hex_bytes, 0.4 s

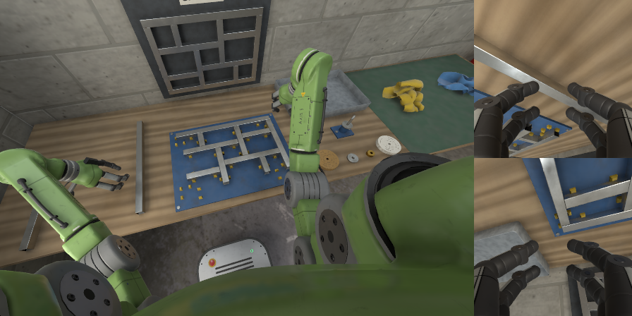R 190 483 525, 1 89 45, -100 0 2, 35, tips 18 -25 146, 18 26 146, -18 25 146, -18 -25 146. L -433 586 266, 25 92 32, -79 0 61, 35, tips 18 25 146, 18 -25 147, -18 -25 147, -18 26 147. Base. Camera 663, 0 86 51, 100 -1 0

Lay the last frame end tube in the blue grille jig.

800804800800800800BA7800800800800800800800800800800800800BA3A9E68B6A37F04BBB93800800800800800800800800800800800800800800800
